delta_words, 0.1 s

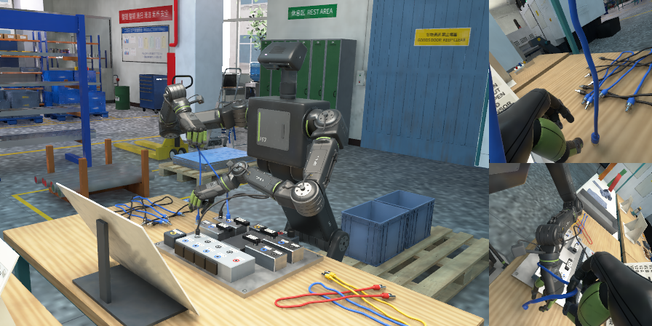R -162 323 1584, 0 100 1, 70 0 -71, 0, tips 16 39 107, 19 49 108, 6 45 63, -10 43 56, -22 42 51. L -156 544 1558, -31 93 18, 93 25 28, 15, tips 15 -26 124, 15 -69 126, 6 -43 74, -10 -40 66, -22 -38 59. Base. Camera 612, 1 23 97, 100 -3 0

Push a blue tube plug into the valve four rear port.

R left 2 up 4 tipaway 0t502506496i502493495m500499501r500500500l501500500 L right 10 down 23 away 9 tipnear 3 ccw 5 tipleft 2t500500500i500501500m500500500r500500500l500500499 B500500500
